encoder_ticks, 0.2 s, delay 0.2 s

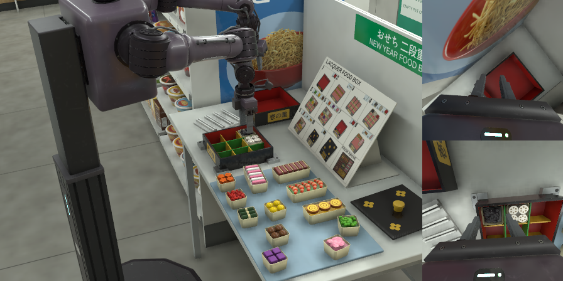R joints 80 -7 -113 54 -67 4 -16, 509 51 68, 0 -1 -100, -18 -98 1, 58. L joints 87 23 -102 45 -68 -9 -32, 697 281 175, 27 19 -95, 57 -82 0, 30. Torso joints 785. Base. Camera -360 -1399 980, 39 78 -50, 88 -48 -6
2958,1967,762,2665,1289,2091,1872,58,3034,2309,886,2564,1272,1943,1683,30,785,0,0,2048

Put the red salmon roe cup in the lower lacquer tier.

2972,1986,774,2701,1278,2085,1883,58,3034,2309,886,2565,1272,1942,1683,30,785,0,0,2048
